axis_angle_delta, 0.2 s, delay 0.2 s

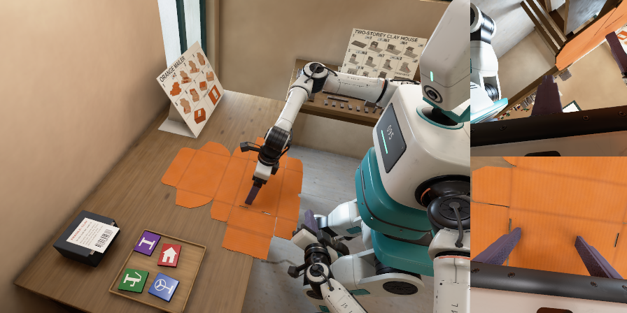R 478 31 817, 18 0 -98, -1 -100 0, 115. L 269 87 820, 8 -94 -33, 88 -9 46, 0. Base. Camera 433 607 1547, 15 -69 -71, -96 -26 6

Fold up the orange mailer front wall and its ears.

right position: 0.0 -0.2 -1.0; rotation: -0.20 0.97 0.12 0.2; gripper: 11.5
left position: -0.4 -0.8 -1.6; rotation: -0.82 0.43 0.37 6.2
base: 0.0 0.0 0.0
